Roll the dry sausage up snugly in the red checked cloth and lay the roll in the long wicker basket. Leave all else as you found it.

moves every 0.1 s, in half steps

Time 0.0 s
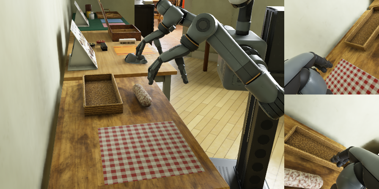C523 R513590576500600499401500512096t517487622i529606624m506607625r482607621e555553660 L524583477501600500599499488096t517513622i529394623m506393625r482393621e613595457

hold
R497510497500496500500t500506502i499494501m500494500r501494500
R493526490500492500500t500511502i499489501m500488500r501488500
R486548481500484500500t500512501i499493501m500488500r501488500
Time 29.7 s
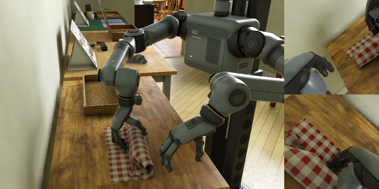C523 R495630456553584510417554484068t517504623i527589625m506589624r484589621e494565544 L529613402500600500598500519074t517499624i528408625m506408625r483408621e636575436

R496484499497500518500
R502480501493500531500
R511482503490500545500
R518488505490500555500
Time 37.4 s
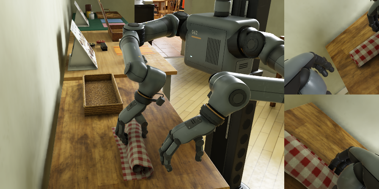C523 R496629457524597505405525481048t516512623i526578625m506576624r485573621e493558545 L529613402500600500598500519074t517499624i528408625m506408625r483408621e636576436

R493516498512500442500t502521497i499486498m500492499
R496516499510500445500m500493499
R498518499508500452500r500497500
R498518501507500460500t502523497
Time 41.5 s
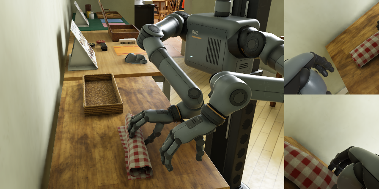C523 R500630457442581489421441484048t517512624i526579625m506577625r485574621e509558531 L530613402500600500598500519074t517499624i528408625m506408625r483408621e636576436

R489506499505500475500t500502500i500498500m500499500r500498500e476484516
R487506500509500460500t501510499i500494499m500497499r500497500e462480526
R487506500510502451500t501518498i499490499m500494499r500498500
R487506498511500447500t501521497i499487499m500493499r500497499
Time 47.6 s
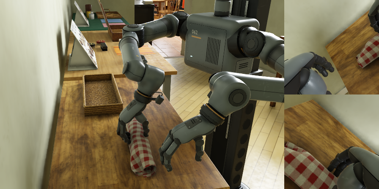C523 R497629457529595506406530482047t516511624i526575625m506574624r485570621e492561546 L529613402500600500598500519074t517499624i528408625m506408625r483408621e636576436

R496520499510500445500
R498518499508500452500
R498518499508500458500
R502514499504500472500
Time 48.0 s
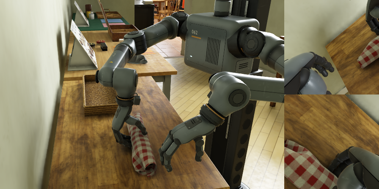C523 R496631457560579512423562485048t516509623i526574624m506573625r485570621e496567544 L529613402500600500598500519074t517499624i528408625m506408625r483408621e636575436

R504508499
Rt501510500i500500501m500501500r500504500
Rt501503500i501508501m500509500r499512501
Rt501497500i501514500m500515500r498517500
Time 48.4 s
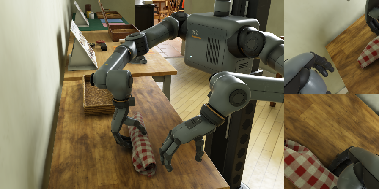C523 R496631457564576512426566486050t516509623i526576625m506576625r485575621e496568543 L529613402500600500598500519074t517499624i528408625m506408625r483408621e636575436

Rt501496500i501514500m500513500r499514500
Rt500496500
R500500500t500497500i500503500
Rt500499500m500501500r500501500
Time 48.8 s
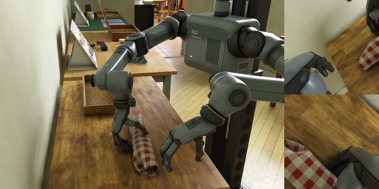C523 R497631457564575512426566486068t517504623i527588625m506588625r484589621e496568543 L529613402500600500598500519074t517499624i528408625m506408625r483408621e636575436

hold
R498500501t500501500
R496498499
R495490497500500506500
R495482497498500515500
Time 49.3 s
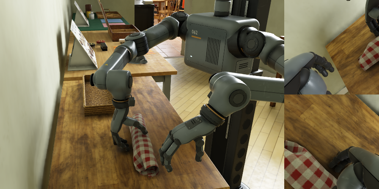C523 R496631457563576512425564486068t517504623i527589625m506589625r484589621e496568543 L529613402500600500598500519074t517499624i528408625m506408625r483408621e636575436

R500480500493498533500
R507482504489498547500
R518484505489500560500e482464516
R525488505487500569500
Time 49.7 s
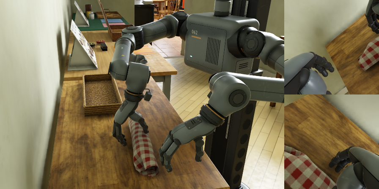C523 R496627457535593507408536482068t517504623i527589625m506589625r484589621e492561546 L529613402500600500598500519074t517499624i528408625m506408625r483408621e636575436

R530492503485500576500
R533496505486500577500
R533500507486500577500
R531504505487500575500
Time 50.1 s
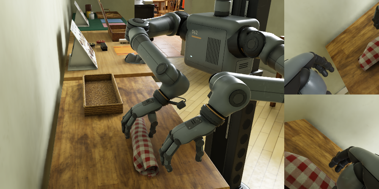C523 R501626458480598496404479481068t517504623i527589625m506589625r484589621e498552539 L529613402500600500598500519074t517499624i528408625m506408625r483408621e636575436

R528508504487500567500
R524508503490500557500
R513506502494500535500e542518473
R504502501498500513500e514512492
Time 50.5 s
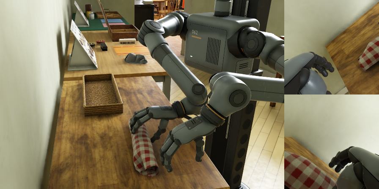C523 R504627458443581489420442484068t517504623i527589625m506589625r484589621e511554530 L529613402500600500598500519074t517499624i528408625m506408625r483408621e636575436

R499502502
hold
hold
hold
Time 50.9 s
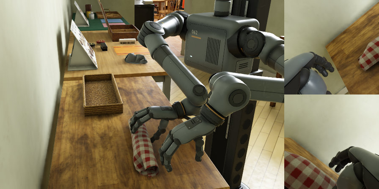C523 R504627459442581489421441484068t517504623i527589625m506589625r484589621e511555530 L529613402500600500598500519074t517499624i528408625m506408625r483408621e636575436

R498510499t500506500i500496500m500495500r500495500
R493520498500498500500t500512500i499490500m500489500r501490500e497522503
R491520498t500513500i499489500m500488500r501488500e492526507
R489514499t500512500i499489500m500488500r501488500e492522507
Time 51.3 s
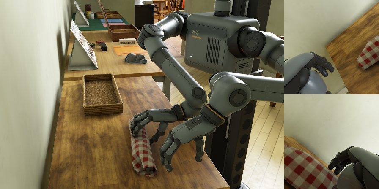C523 R503630458442581489421441484051t517512623i527580625m506579625r484580621e510558530 L529613402500600500598500519074t517499624i528408625m506408625r483408621e636575436

R494508500t500510500i499490500m500494500r501493500e497508503
R496506501499500496500t500499500i500499499m500499499e503494497
R494506500503500482500t501508499i500495499m500496499r500497500e489480505
R489502499507500467500t501516498i499491498m500494498
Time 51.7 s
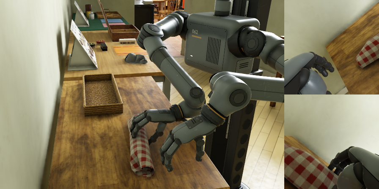C523 R502630458446583489418445484050t517512624i527579625m506578625r485575621e509557531 L530613402500600500598500519074t517499624i528408625m506408625r483408621e636575436

R487502500510500455500t502522497i499488499m500492499
R487504500512500448500
R487508500512500444500i499487499
R483512499513500440500t500514498i499490499m500493499r500496499
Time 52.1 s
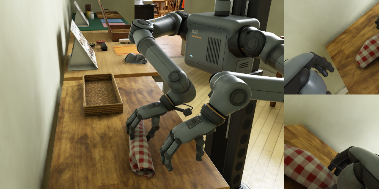C523 R501628458477597495405476481042t518519623i526578625m506576624r485573621e499554538 L530613402500600500598500519074t517499624i528408625m506408625r483408621e636575436

R485518498514500435500t500507499i499492499m500494499
R489522499515498433500t500503500i499494500m500495500r500496500
R494524500515498433500
R494524500514500435500
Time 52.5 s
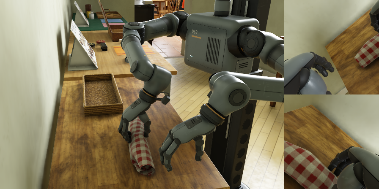C523 R498628457521598504404522481045t517515624i526577625m506576625r485571621e492558545 L529613402500600500598500519074t517499624i528408625m506408625r483408621e636575436

R493524498511500440500
R496522499510500445500
R498520499510500449500
R500520500508500458500
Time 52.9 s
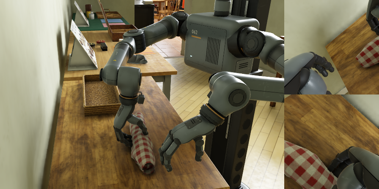C523 R497630457557581512420559484047t516511624i526576625m506574625r485569621e495566544 L529613402500600500598500519074t517499624i528408625m506408625r483408621e636575436

R502516499505500474500t501512499
Rt501512499
Rt501509500i500501500m500501500r500504500
Rt501501500i501508500m500509500r499513500
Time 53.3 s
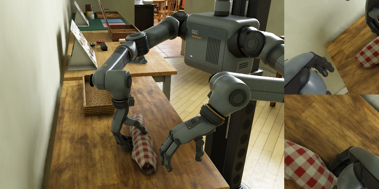C523 R497631457566574513428568486049t516510624i526576625m506574625r485570621e497568542 L529613402500600500598500519074t517499624i528408625m506408625r483408621e636575436

Rt501495500i501512500m500514500r499513500
Ri501512500m500513500r499514500
Rt500496500i501507500m500507500r499510499
R500500500i500502500
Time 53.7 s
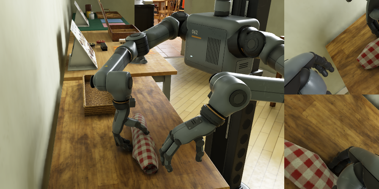C523 R498632457566574513428568486067t517504624i527587625m506589625r484587621e497568542 L529613402500600500598500519074t517499624i528408625m506408625r483408621e636575436

Ri500502500
Ri500502500 L499502502
R498500499t500501500 L493504511501500502500
R498496499i500503500 L485506521504502505500
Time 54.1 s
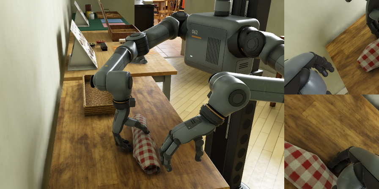C523 R497631457566574513428568486069t517503624i527588625m506589625r484590621e497568542 L529613403500600500598500519074t517499624i528408625m506408625r483408621e636576436

R496490499498500507500t500502500 L477510534504504507500
R492482500497500518500t500498500i500503500m500503500r500503500 L472512544506504507500
R494474508493500533500 L467512550507504508500
R502472520487498546500m500503500e456468542 L468512552507504508500
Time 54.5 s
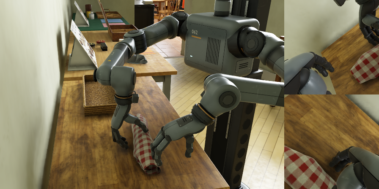C523 R496628457556582511419557484072t517502624i528591625m506591625r483592621e493564545 L523616412495600504599505516074t517499624i528408625m506408625r483408621e635580437

R508478535480496552500e451468559 L468510552507504508500
R511486545476494551500 L466512552507506510500
R514494552474494545500 L466512552507506510500
R514496552475494543500 L468514552507504508500
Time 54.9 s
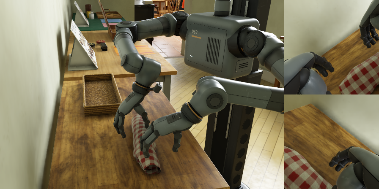C523 R496625466521598496405520475074t517501624i528592625m506592625r483592621e484557558 L515618423488599510599511512074t517499624i528408625m506408625r483408621e632585438

R515498550479494540500 L466512548505504509500
R514498546480494537500 L468512547507504508500
R512498538485496532500 L474510539507504508500
R509500529488496522500 L481508529
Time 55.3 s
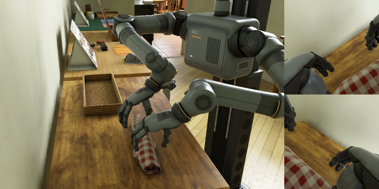C523 R498624475494598481405489471074t517501624i528592625m506592625r483592621e481552564 L508620433483597515598516510074t517499624i528408625m506408625r483408621e628590439

R505502515493498512500 L491506513501502504500
L497502505
hold
hold
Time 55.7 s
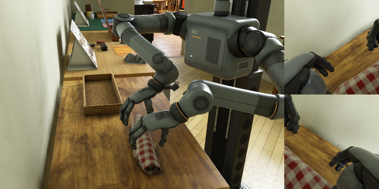C523 R498624477489597478406482470074t517501624i528592625m506592625r483592621e481551565 L507621435481597516598518509074t517499624i528408625m506408625r483408621e628591440

hold
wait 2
L498500501
hold
hold
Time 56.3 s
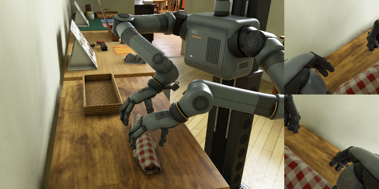C523 R498624477489597478406483470074t517501624i528592625m506592625r483592621e481551564 L507621435481597516598518509074t517499624i528408625m506408625r483408621e628591440

hold
R511506501499504511500i500501500r500497500 L503514511499502511500i500499500r500502500
R523510501499508523500t500505500i500498500m500498500r500495500 L509528524496506522500t500494500i500502500m500502500
R536512502495510533500t500501500i500499500r500498500e538498426 L515540535495510533500t500498500i500501500
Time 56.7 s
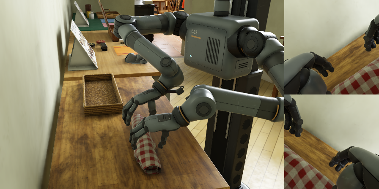C523 R500626477478595478407472474071t517503624i528591625m506591625r484589621e483552560 L507624439471595515596528506071t517496624i528409625m506409625r484410621e631594442

R539516503495510537500t500501500i500500499m500499500r500497500e552484415 L515542537494512535500t500498500i500500499m500501500r500504500
R521518500495506526500t500507500i500496500m500497500r500497500e546486432 L506538527495508525500t500492500i500504500m500503500r500505500
R499520496499504511500t500504500m500495500r501494500e527492465 L493528512t500496500m500505500
R489520497t500508500i499491500m500490500r501490500e511498486 L487520506t500492500i499509500m500510500r501508500
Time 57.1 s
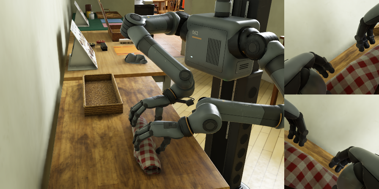C523 R503629477462590477412458479063t517508624i527588625m506587625r484584621e491550547 L508631443459590514591542500061t517491624i527413625m506413625r484415621e637600449

R491516497t500510500i499489500m500488500r501488500e508492491 L490514503t500490500i499511500m500512500r501512500
R498510499t500510500i499489500m500488500r501488500e508488491 L496510501t500490500i499511500m500512500r501512500
R498504501501498498500t500510500i499488500m500489500r500495500e503488497 L500506500501500498500t500490500i499512500m500511500r500505500
R491502498502498480500t500505499i500497499m500498499r500498500e487478519 L494504500502498480500t500495499i500503499m500502499
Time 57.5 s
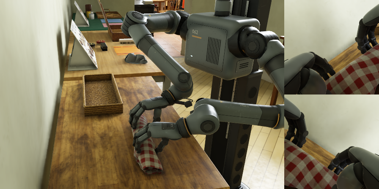C523 R503630476464590477411459478053t517509624i526579625m506579626r485575621e493547545 L507632444460590514591540501051t517489624i527420625m506420626r485426621e636600449

R483502499505498461500t501514498i500494499m500497498r500499500e466476548 L488504502505498461500t501486498i499507499m500504498
R479504498509496447500t501522497i499490498m500494498 L484504501509498447500t501478496i499512498m500507498r500501500
R479506498509496439500t501522497i499488499r500497500 L482506501509496439500
R479508498509496434500t500504500i500499500m500499500r500498500e453528585 L484508501509496434500
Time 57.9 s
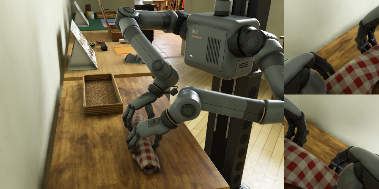C523 R499630476501598482403496476052t517511623i527580625m506580625r485576621e484544557 L504631443495598518600504505050t516486623i527419625m506419625r485427621e622596441

R478510496511494432500t500509500i500496500m500498500e461544579 L484512501511496432500
R477510494511494434500m500497500r500498500 L484512501511496432500
R477510494508496437500t500511500i500494500 L485514500511498434500t502480497m500509499
R482514495508496443500t501512499 L490518501512498442500
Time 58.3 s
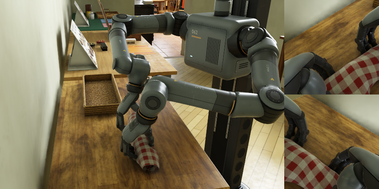C523 R496630476545589490413542474052t517510624i527580625m506579625r485576621e478553570 L502632443538588527591459507050t516486623i527420625m506420625r485427621e597589437

R486514496506496452500t501513499i500494500 L494518502510498451500
R494512495503498470500t501515498i500494499m500497499 L499514504505500469500r500501500
hold
R504506499t501510500i500498500m500501500r500503500 Lt501487499i499507500m500503500r500496500
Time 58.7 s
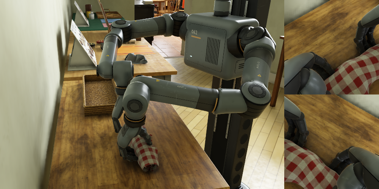C523 R495631475561579493422557474052t516510623i526579624m506579624r485576621e478559572 L501632442553580530582443506050t516487623i527420625m506420625r485427621e585586439

Rt501499501i501507501m500508501r499511500 Lt501501501i500496501m500494500r499487500
Rt501492500i501512500m500513500r499515500 Lt501511500i501489500m500488500r499485501
Rt501490500i501512500r499513500 L502508501501500498500t500513500i501488500m500487500r499485500
Ri501507499 Lt500511499i501491499m500492499
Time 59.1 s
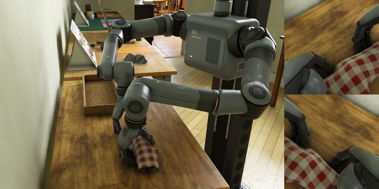C523 R495631475561579493422557474071t517503624i528591625m506591624r484587621e478560572 L502633443553579530582443506071t517497624i528409625m506409625r484412622e585586439

Ri500502500r499507500 Lt500504500i500497500m500498500
Rt500499500r499506499 Lr500495499
Rr499506499 Li500501500r500495499
R496502499r499507499 L498502499
R494498502 L495498497501500502500r500495500
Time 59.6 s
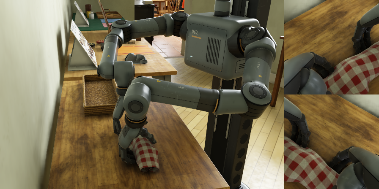C523 R495631475560579493422557474074t517501624i528592625m506592624r484590621e478560572 L502633443553579530582443506074t517499624i528408625m506408625r483409621e585586439

R494490502498500507500r499507500 L494490495498500509500
R494484502497498518500 L496484495496500516500
R501476502493498533500r500500501 L503476495493500533500r500501500
R508472506492500548500r500497500 L511474495490498549500r500502500
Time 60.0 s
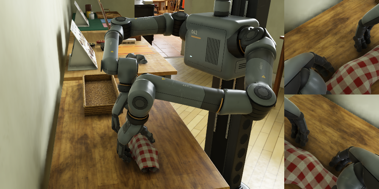C523 R493628476550586491415546473074t517501624i528592625m506592624r483596621e478554573 L500630442542586528589454507074t517499624i528408625m506408625r483405621e591587438

R521474506489500560500r500496500 L522476496489498560500
R527482506488500564500 L529482500488498564500
R525490505489498560500 L528490502489500560500r500501500
R522496504490498551500 L523498501490500549500
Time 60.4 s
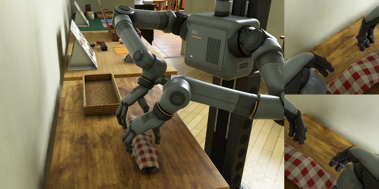C523 R497625477508598483405503470074t517501624i528592625m506592624r483593621e481543566 L504626442501598519600497509074t517499624i528408625m506408625r483407621e616592438

R516500504492500536500 L515502502494500535500
R509502502494500523500 L509504502497500524500
R504502501499500511500 L504502501
R502502499501500504500
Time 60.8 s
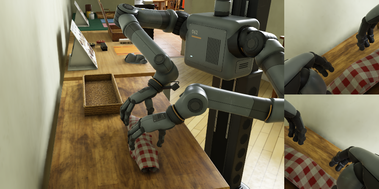C523 R499624477489597479406483470074t517501624i528592625m506592624r483593621e484541560 L506626442482597516598517509074t517499624i528408625m506408625r483408621e627595442

R500502500 L500502500500500500500
hold
hold
hold
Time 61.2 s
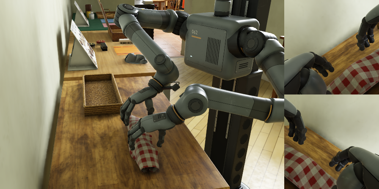C523 R499624477489597479406483470074t517501624i528592625m506592624r483593621e484541560 L506626442482597516598517509074t517499624i528408625m506408625r483408621e627595442

R498512499 L496512501499500498500
R494524495499502498500 L491524505
R494536493501504496500 L485536507501502496500
R493540490500504494500t500502500i500498500m500497500r500497500 L483542505502502493500t500499500i500503500m500502500r500503500
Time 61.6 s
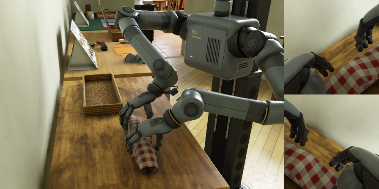C523 R498630476491597480405485472074t517501624i528592625m506592624r483593621e484544559 L504632443485597516599514508074t517499624i528408625m506408625r483408621e625597442

R493538492500502494500t500508500i499493500m500491500r501491500 L487538504503502495500t500493500i499508500m500508500r501509500
R494528493t500511500i499489500m500488500r501488500 L491528505501502498500t500490500i499512500m500512500r501512500
R497514497499500498500t500511500i499489500m500488500r501488500 L495514504499502498500t500490500i499512500m500512500r501512500
R500506500t500510500i499489500m500488500r501488500 L498506501t500490500i499512500m500512500r501512500
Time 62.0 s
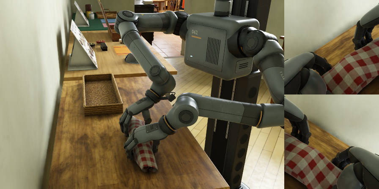C523 R497635475493598480405488473056t517508624i527583625m506579624r485579621e484548558 L502637444487598517599512507056t517492624i527418625m506421625r485421621e621598443

Rt500499500i499489500m500490500r501489500 Lt500502500i500505500r501507500
Ri500501500m500495500r500495500 Lt500493500m500501499r500502500
Rt500506500i500498499m500499499r500499500 Lt501483499i499508499m500503498r500501500
Rt500516500i500495499m500498499 Lt501476498i499511498m500504498
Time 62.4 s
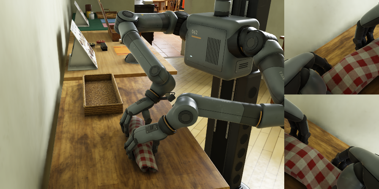C523 R497635475493598480405488473055t518506624i527580625m506576625r485573621e484548558 L502637444487598517599512507054t517491624i527419625m506422625r485426621e621599443

Rt500523498i499489498m500495498
Rt500523498 Li499513498m500507499r500501500
Lt501479498
R500500500500500500500i499488499m500493499r500498500 Lr500501500
Li499514498
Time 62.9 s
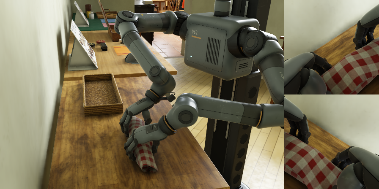C523 R497635475493598480404488473054t517509624i527581625m506577625r485574621e484548557 L502637444487598517599512507053t517490624i527419625m506422625r485427621e621599443

L499498502
hold
Rm500492498
Rt501522497 L501498502
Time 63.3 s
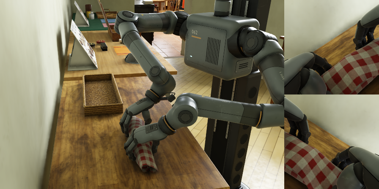C523 R497635475493598480404488473054t517509624i527581625m506577625r485574621e484548557 L502637444487598517599512507053t517490624i527419625m506422625r485428621e621599443

hold
R499490502 L501490504
R497474505i499487498 L498474507501502502500
R495454510 L497454511
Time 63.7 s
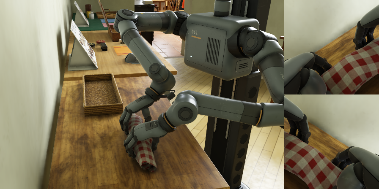C523 R496632475493598480404487473053t517509623i527580625m506577625r485574621e484546558 L502634444487598517599512507053t517490624i527419625m506422625r485428621e621598442

R494440514 L497438518
R492432521t501523498 L493432525
R488432531 L489432533
R480438544499498498500 L483440547
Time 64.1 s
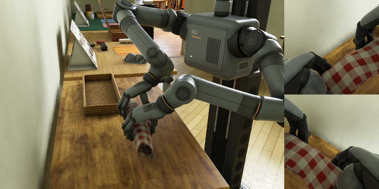C523 R494618481493598479405487473053t517508623i527580625m506577625r485574621e482538566 L499620450487598517599512507052t517490624i527419625m506422625r485428621e618595440

R470452561 L473452564
R465468577 L465468579
R461484587 L462484589500502500500
R460494589501500498500 L461494593
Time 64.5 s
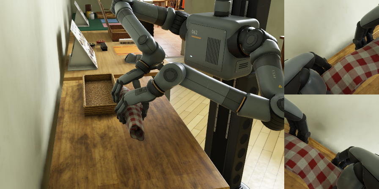C523 R486613497493598479405488472053t517508623i527580625m506577625r485574621e479532584 L492614466487598517599512507052t517490624i527418625m506422625r485428621e608597441

R460498589 L463498593502500499500
R460500589501498498500 L463500591
R460500589 L461500591500502500500
R460500589 L461500593500502500500
